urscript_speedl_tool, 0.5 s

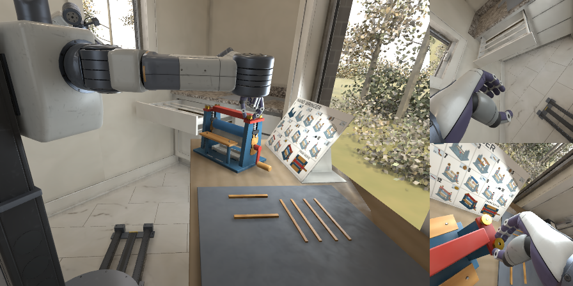R 145 197 859, -2 100 -5, 98 0 -22, 19, tips 15 29 125, 24 63 125, 6 64 125, -10 43 56, -22 42 51. L -571 38 1178, 0 100 0, -28 0 -96, 42, tips 15 -18 125, 21 -75 125, 4 -76 125, -12 -76 122, -27 -78 109. Base. Camera 1258, 2 35 94, 100 -4 0

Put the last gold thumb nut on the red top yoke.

speedl(in_tool([-0.001, 0.000, 0.002, 0.00, 0.00, 0.00]), a=5) # right
rq_move(173) # right
set_thumb([0.000, -0.033, 0.005]) # right
set_index([0.002, 0.020, 0.002]) # right
set_middle([0.000, 0.025, 0.004]) # right
set_ring([0.000, -0.002, 0.004]) # right
set_little([-0.001, -0.002, 0.002]) # right
speedl(in_tool([0.000, 0.000, 0.000, 0.00, 0.00, 0.00]), a=5) # left
rq_move(143) # left
set_thumb([0.000, 0.000, 0.000]) # left
set_index([0.000, 0.000, 0.000]) # left
set_middle([0.000, 0.000, 0.000]) # left
set_ring([0.000, 0.000, 0.000]) # left
set_little([0.000, 0.000, 0.000]) # left
set_base([0.000, 0.000, 0.000])
